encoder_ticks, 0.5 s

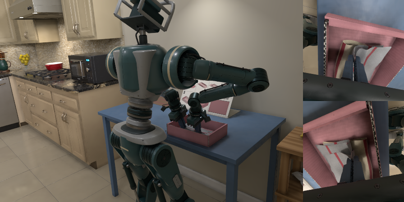R joints 75 42 -127 138 25 -70 26, 268 -128 847, 30 13 -94, -95 3 -30, 3. L joints 56 14 -104 122 31 -89 23, 267 -25 847, 30 -13 -94, 95 4 30, 5. Torso joints 455. Base. Camera -705 -838 1374, 65 71 -28, 73 -68 -7
2902,2521,603,3623,2330,1246,2349,3,2685,2211,865,3433,2401,1032,2308,5,455,0,0,2048

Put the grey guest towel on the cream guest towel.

2890,2522,599,3637,2308,1232,2361,24,2677,2207,859,3444,2392,1019,2320,23,455,0,0,2048
